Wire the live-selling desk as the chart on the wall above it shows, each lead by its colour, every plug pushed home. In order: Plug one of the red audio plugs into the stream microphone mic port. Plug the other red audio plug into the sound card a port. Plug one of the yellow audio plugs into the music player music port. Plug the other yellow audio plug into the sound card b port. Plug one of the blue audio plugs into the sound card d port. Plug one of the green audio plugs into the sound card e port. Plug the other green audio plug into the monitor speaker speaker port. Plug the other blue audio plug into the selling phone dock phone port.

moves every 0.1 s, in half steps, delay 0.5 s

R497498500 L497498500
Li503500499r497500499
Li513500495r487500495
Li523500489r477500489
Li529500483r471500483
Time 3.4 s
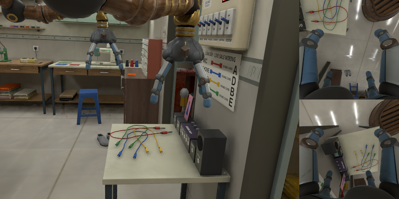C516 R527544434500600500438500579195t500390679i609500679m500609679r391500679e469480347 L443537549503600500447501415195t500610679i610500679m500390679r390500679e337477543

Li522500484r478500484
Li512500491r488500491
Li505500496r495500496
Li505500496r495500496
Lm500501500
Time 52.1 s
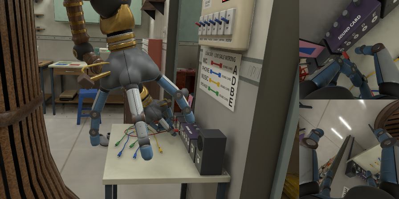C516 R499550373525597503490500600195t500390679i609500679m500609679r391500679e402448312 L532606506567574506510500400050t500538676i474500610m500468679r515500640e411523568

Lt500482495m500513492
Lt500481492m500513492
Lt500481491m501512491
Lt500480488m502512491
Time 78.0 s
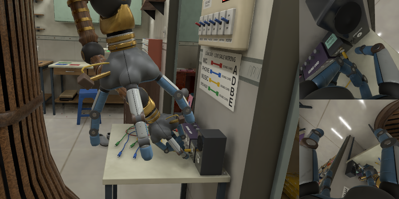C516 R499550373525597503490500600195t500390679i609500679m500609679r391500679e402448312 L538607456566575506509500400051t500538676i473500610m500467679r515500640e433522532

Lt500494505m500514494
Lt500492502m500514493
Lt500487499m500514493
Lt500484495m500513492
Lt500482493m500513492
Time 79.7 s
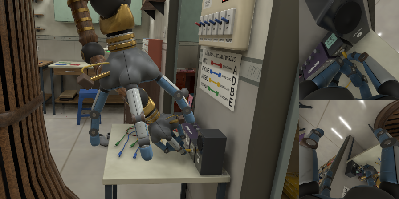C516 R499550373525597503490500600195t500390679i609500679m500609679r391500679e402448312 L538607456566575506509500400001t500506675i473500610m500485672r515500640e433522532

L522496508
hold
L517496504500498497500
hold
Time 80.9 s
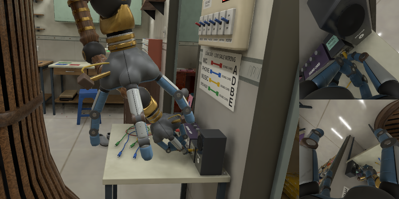C516 R499550373525597503490500600195t500390679i609500679m500609679r391500679e403448312 L540606457566575506509500400001t500505675i473500610m499485672r515500640e434522532

hold
Lt500511503m501494500
Lt500511502m501491502
Lt500511502m501491505
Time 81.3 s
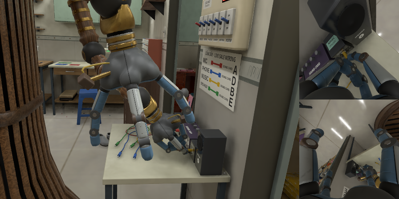C516 R499550373525597503490500600195t500390679i609500679m500609679r391500679e402448312 L540606457566575506509500400001t500505675i473500610m499485672r515500640e434522532

Lt500508501m500497503
Lt500502499m500501502
Lt500498498m500502502
Lt500497497
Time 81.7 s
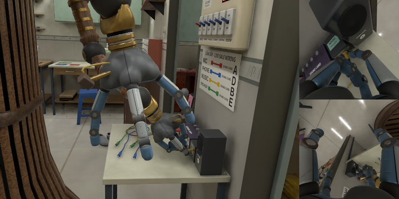C516 R499550373525597503490500600195t500390679i609500679m500609679r391500679e402448312 L540606457567574507510500400018t500517678i473500610m500479672r515500640e434522532

Lt500496497m500499502
Lt500496497m500498502
Lt500496497
L496498502t500496497
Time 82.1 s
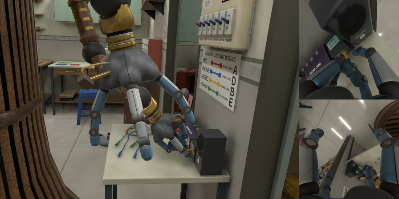C516 R498550373525597503490500600195t500390679i609500679m500609679r391500679e402448312 L540606457567574507510500400031t500525678i473500610m500474676r515500640e434522532

L493496502
L486490501
L476482500
L466474500500502500500t500501501
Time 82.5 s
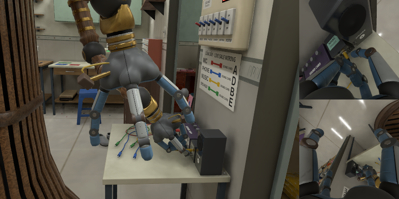C516 R499550373525597503490500600195t500390679i609500679m500609679r391500679e402448312 L540606457567574507510500400028t500520674i473500610m500473678r515500640e434522532

L460472503499508504500t500500499
L461470508501514508500t500500498
L463468513502520513500
L464468514501524517500t500500498
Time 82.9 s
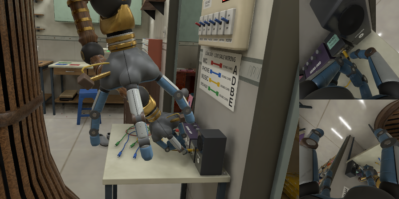C516 R499550373525597503490500600195t500390679i609500679m500609679r391500679e402448312 L537604456566574506510500400025t500517672i473500610m500472679r515500640e430523533

L466468515501526517500t500499498
L464466514502526515500t500498498
L464466514502528515500t500498497
L464468514504526517500t500498497
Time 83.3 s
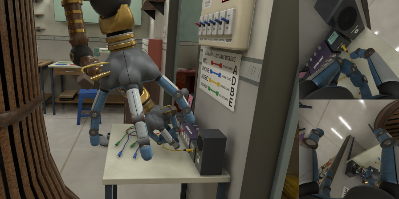C516 R498550373525597503490500600195t500390679i609500679m500609679r391500679e402448312 L529598457562579500499500400025t500517670i473500610m500472679r515500640e415526533

L472476510504520514500
L481484507502514510500
L489492506503508505500
hold
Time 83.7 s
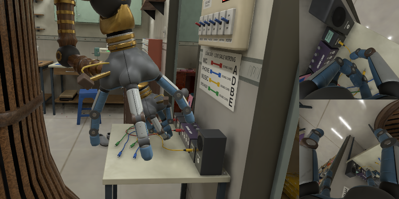C516 R499550373525597503490500600195t500390679i609500679m500609679r391500679e402448312 L521591460550586488478500402023t500515668i473500610m500472679r515500640e401527529

hold
L492498506500506500500t500495497i515500534m500519484r487500518
L485498514500516500500t500501497i579500574m500512486r415500548
L479498524500524500500t500507498i659500553m500501490r341500514e458496482
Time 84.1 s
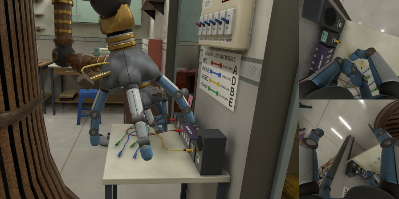C516 R499550373525597503490500600195t500390679i609500679m500609679r391500679e402448312 L516587461542590485466500406022t500514665i473500610m500472679r515500640e400526529

L474498533500530500500t500507498i660500514m500495495
L471498533500534500500t500505499m500496497
L470500532500536500500t500502500i537500478m500498498
L471500533500534500500
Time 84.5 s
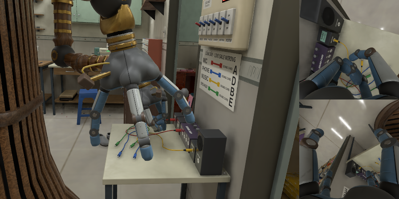C516 R499550373525597503490500600195t500390679i609500679m500609679r391500679e402448312 L515587462541590484463500407010t500512664i476500624m500483671r507500653e399526529

L472500532500534500500t500501500i503500498
L472500532500534500500
L474500533502534501500
L472498532500534503500
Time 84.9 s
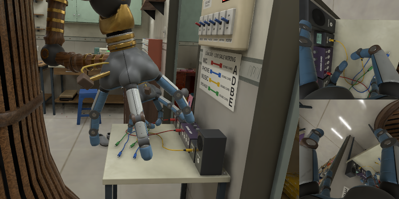C516 R498550373525597503490500600195t500390679i609500679m500609679r391500679e402448312 L509587468536590474441500419021t500520663i641500662m500480663r358500660e388525525

L472500529499534502500
L476500524500528500500
L484498518502518501500
L492498509500508503500
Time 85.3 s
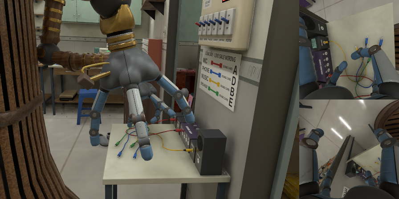C516 R499550373525597503490500600195t500390679i609500679m500609679r391500679e402448312 L503587474528590466422501437023t500521663i646500657m500479663r355500658e383524525

hold
L497500503500500500500
hold
hold
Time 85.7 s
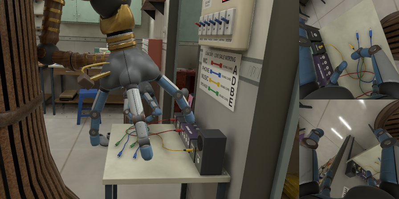C516 R499550373525597503490500600195t500390679i609500679m500609679r391500679e402448312 L498587480520590460410501457023t500521663i646500657m500479663r355500658e381524526

Li505500495r501500500
Li496500503r510500508
Li487500511r513500510
Li487500511r514500510
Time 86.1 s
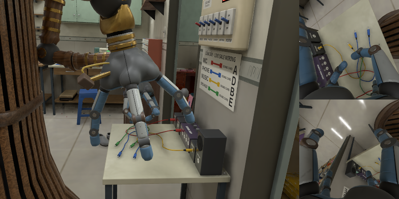C516 R499550373525597503490500600195t500390679i609500679m500609679r391500679e402448312 L497587480518590460409500459023t500521663i646500657m500479663r355500658e382524526

Li486500510r514500509
Li486500509r515500508
Li486500509r515500508
Li485500508r515500507
Li485500507r515500506
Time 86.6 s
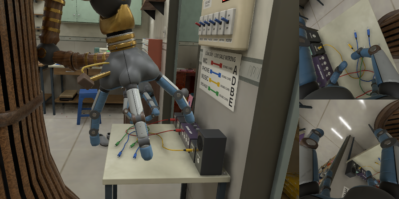C516 R499550373525597503490500600195t500390679i609500679m500609679r391500679e402448312 L497587480518590460409500459023t500521663i640500663m500479663r365500665e382524526

Li485500507r516500506
Li484500506r516500505
Li484500505r516500504
Li484500505r516500503
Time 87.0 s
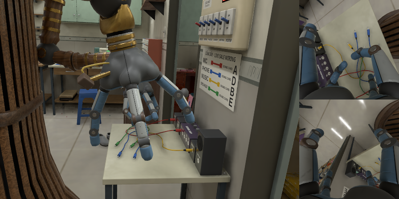C516 R499550373525597503490500600195t500390679i609500679m500609679r391500679e402448312 L497587480518590460409500459023t500521663i625500673m500479663r380500674e382524526

L499500502i484500504r516500503
L497502503499500502500i484500503r516500502
L497504503497500503500i484500502r516500501
L496506505496500502500t500501499i484500502r516500501
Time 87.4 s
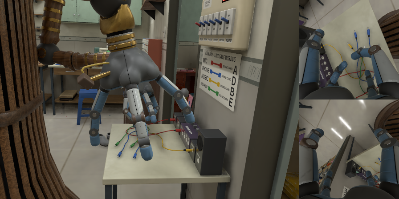C516 R499550373525597503490500600195t500390679i609500679m500609679r391500679e402448312 L497587480518590460409500459023t500521663i607500682m500479663r399500682e382524526

L496508505496500502500i484500501r514500500
L495510506495500503500i484500500r510500499
L495512506493500505500i484500500r506500499
L495514506493500505500i484500499r505500498
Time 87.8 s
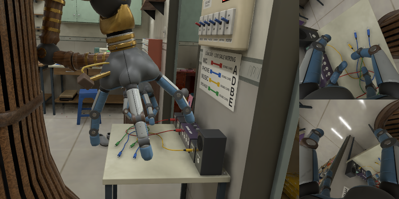C516 R499550373525597503490500600195t500390679i609500679m500609679r391500679e402448312 L497587480518590460409500459022t500520664i586500687m500479663r419500686e382524526

L495512506493500505500i484500498r505500498
L495510506493500505500i484500497r505500498
L496508505495500503500i484500497r505500498
L496506505496500502500i484500496r505500498
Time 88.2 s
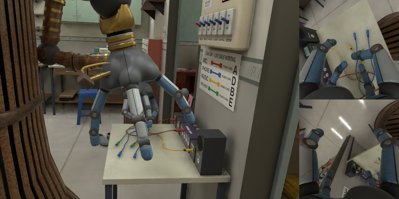C516 R499550373525597503490500600195t500390679i609500679m500609679r391500679e402448312 L497589481516589457409496459023t500521663i566500689m500479663r437500686e382525526

L496504502i485500495r505500498
L496504502499500502500i485500495r505500498
Li485500494r504500498
Li486500493r503500498
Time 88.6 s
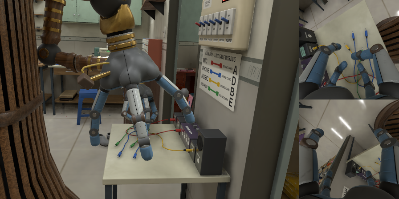C516 R499550373525597503490500600195t500390679i609500679m500609679r391500679e402448312 L496592482512587452409490459023t500521663i544500686m500479663r444500683e384525527

Li486500493
Li486500492r501500499
Li493500499
L499498502i487500491
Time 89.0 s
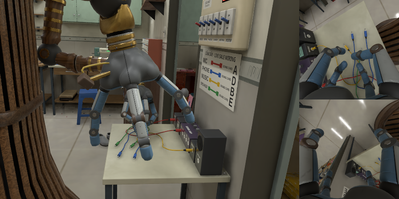C516 R498550373525597503490500600195t500390679i609500679m500609679r391500679e402448312 L495594482511586450409488459023t500521663i525500681m500479663r450500681e384525527

Li487500491
Li488500491
Li488500490
Li489500489
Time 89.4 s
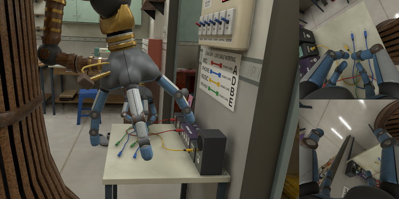C516 R499550373525597503490500600195t500390679i609500679m500609679r391500679e402448312 L495594482511586450409488459023t500521663i508500672m500479663r453500679e384525527

Li489500489
Li490500489
Li491500488
Li492500489
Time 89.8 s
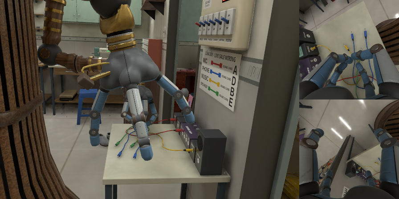C516 R499550373525597503490500600195t500390679i609500679m500609679r391500679e402448312 L495594482511586450409488459023t500521663i496500664m500479663r453500679e384525527

Li495500491
Li497500493
Li498500494
Li499500494r506500501
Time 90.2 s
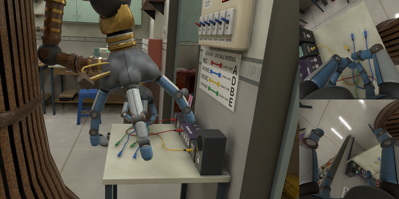C516 R499550373525597503490500600195t500390679i609500679m500609679r391500679e402448312 L495594482511586450409488459023t500521663i482500651m500479663r453500679e384525527

Li499500495
Li499500495r514500495
Li499500495r514500495
Li500500495r514500495
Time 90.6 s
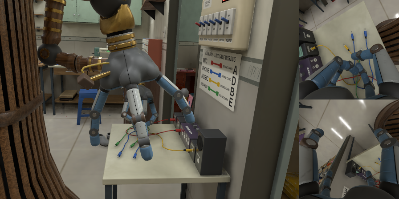C516 R499550373525597503490500600195t500390679i609500679m500609679r391500679e402448312 L495594482511586450409488459023t500521663i474500639m500479663r453500679e384525527

Li500500495r513500494
Li500500495r513500493
Li500500495r513500493
Li500500495r512500492
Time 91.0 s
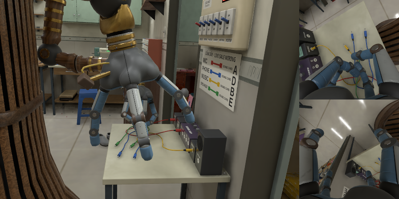C516 R499550373525597503490500600195t500390679i609500679m500609679r391500679e402448312 L495594482511586450409488459023t500521663i473500631m500479663r463500677e384525527

Li500500495r512500492
Li501500495r512500491
Li501500495r511500491
Li501500495r510500490
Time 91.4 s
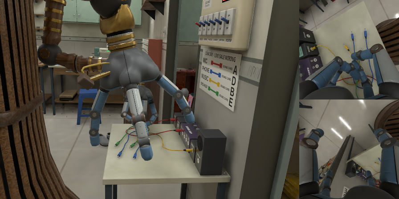C516 R499550373525597503490500600195t500390679i609500679m500609679r391500679e402448312 L495594482511586450409488459023t500521663i473500625m500479663r478500670e384525527

L499500502i501500496r510500490
L501508496r509500490
L504518490i500500499r509500489
L507530480r508500489
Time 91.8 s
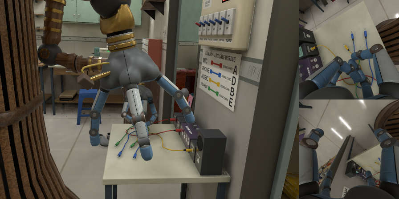C516 R499550373525597503490500600195t500390679i609500679m500609679r391500679e402448312 L495594482511586450409488459022t500521664i473500618m500479663r495500659e384525527

L511542469500498500500r508500489
L512548468r508500490
L511548469r507500490
L508544475500498497500r507500490
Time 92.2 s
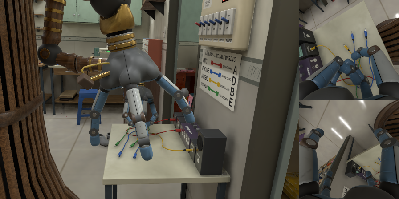C516 R499550373525597503490500600195t500390679i609500679m500609679r391500679e402448312 L496594482511586450409488459023t500522663i474500613m500479663r505500649e384525527

L507538480r507500490
L503532487r507500490
L502524491r507500490
L501516496r507500489
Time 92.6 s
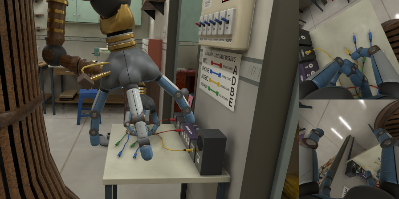C516 R499550373525597503490500600195t500390679i609500679m500609679r391500679e402448312 L498603475511586451410488459023t500521663i473500611m500479663r512500641e389526529

L500512497
L497508500
L497504500r507500489
hold
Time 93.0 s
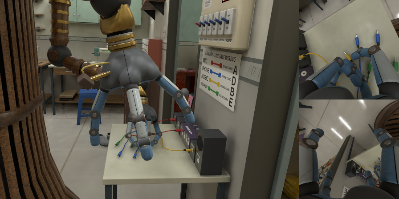C516 R499550373525597503490500600195t500390679i609500679m500609679r391500679e402448312 L500613470512586451410489458023t500521663i473500610m500479663r514500640e394526530

L499500502
Lr507500488
hold
Lt500493505m500506501
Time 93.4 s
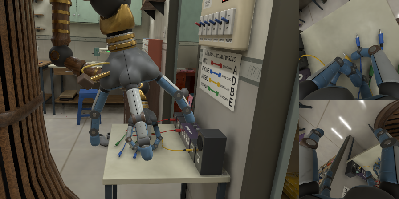C516 R499550373525597503490500600195t500390679i609500679m500609679r391500679e402448312 L501616469512586451410489458023t500521663i473500610m500479663r514500640e395526531

hold
Lt500488499m499506500
Lt500493496m499508498
Lt500489500m500511491
Lt500484492m500511491
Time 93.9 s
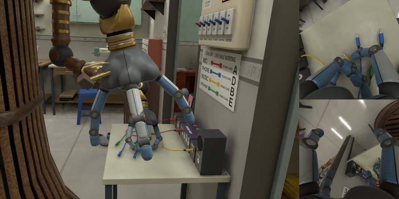C516 R499550373525597503490500600195t500390679i609500679m500609679r391500679e402448312 L501616469512586451410489458020t500520665i473500610m501480663r515500640e396526531

Lt500482489
Lt500481486
Lt500481486
Lt500481486
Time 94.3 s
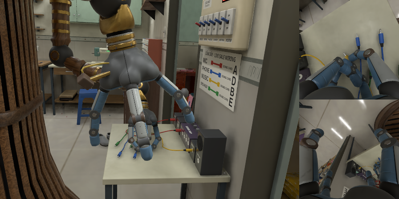C516 R498550373525597503490500600195t500390679i609500679m500609679r391500679e402448312 L501616469512586451410489458005t500511665i473500610m500486663r515500640e396526531

Lt500481486
hold
Lt500481485
hold
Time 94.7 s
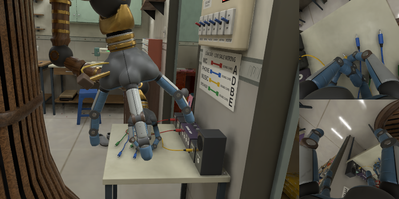C516 R498550373525597503490500600195t500390679i609500679m500609679r391500679e402448312 L501615469512586451410489458003t500504666i473500610m500481665r515500640e395526531

L500502503
L500498503
L501492498
L502486491
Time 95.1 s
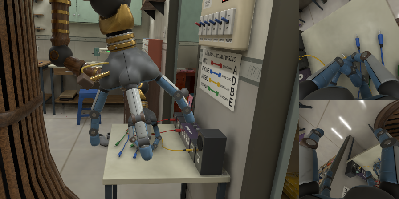C516 R498550373525597503490500600195t500390679i609500679m500609679r391500679e402448312 L501615469513586451410489458002t500501666i473500610m500479666r515500640e395526530

L506482484500498500500
L506480481501494498500
L502476486502486494500
L500474494506478490500
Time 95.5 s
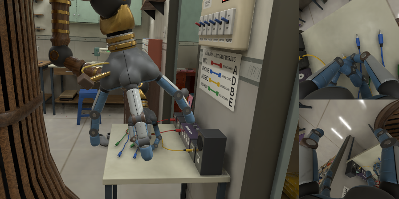C516 R499550373525597503490500600195t500390679i609500679m500609679r391500679e402448312 L501615469513586451410489458001t500499666i473500610m499478667r515500640e395526530

L500478503509472487500
L505482510509470487500
L513490519511470488500
L520496526512468486500e476494479
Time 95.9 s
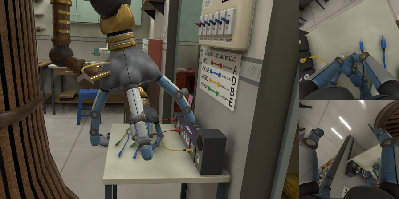C516 R499550373525597503490500600195t500390679i609500679m500609679r391500679e402448312 L503611466515587452411490455002t500499666i473500610m499478667r515500640e396526531

L523498528513468488500e480496477
L522498530512468489500e490498484
L520498528514468491500e501500496
L520498528515470492500e513502506
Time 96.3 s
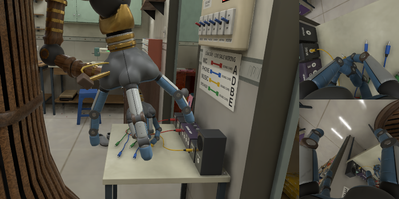C516 R498550373525597503490500600195t500390679i609500679m500609679r391500679e402448312 L505607468533588465424502435002t500498666i473500610m499477667r515500640e385525526

L523498528515470492500e522504506
L523498528515468492500
L523498528517468493500
L523498528517468493500
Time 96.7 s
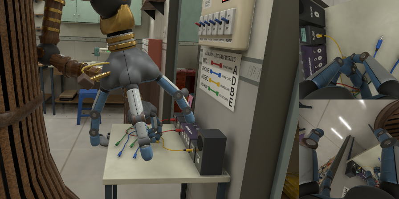C516 R499550373525597503490500600195t500390679i609500679m500609679r391500679e402448312 L510607474545587480440513421001t500498666i473500610m499477667r515500640e383524523

L523498528517470496500
L523498528515470498500
L525500529517468499500
L523502531516468500500
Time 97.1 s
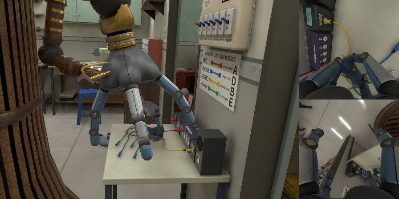C516 R499550373525597503490500600195t500390679i609500679m500609679r391500679e402448312 L516606480552586502462525411002t500498666i473500610m499477667r515500640e386525524

L525500532516470500500e627488537
L526498528516470503500e626478517
L527498521513474503500e615474502
L528500516509480502500
